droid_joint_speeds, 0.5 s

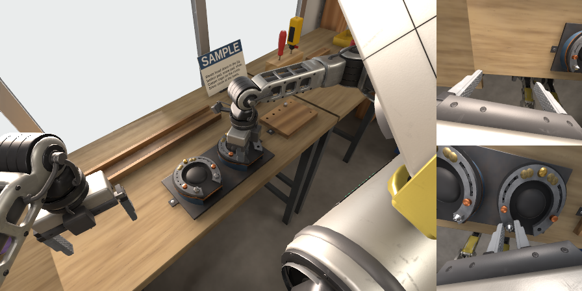R joints 85 23 -90 99 -95 89 -134, 417 -43 71, 0 0 -100, 52 -86 0, 22. L joints 98 78 -85 117 -83 101 -142, 361 344 167, 0 0 -100, -3 -100 0, 110. Torso joints 405. Base. Camera 62 246 582, 60 -35 -72, -56 -83 -6

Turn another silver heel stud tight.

[0.00, 0.00, 0.00, 0.00, 0.00, 0.00, -0.04, 1.00, 0.00, 0.00, 0.00, 0.00, 0.00, 0.00, 0.00, 0.00, 0.000, 0.000, 0.000, 0.000]
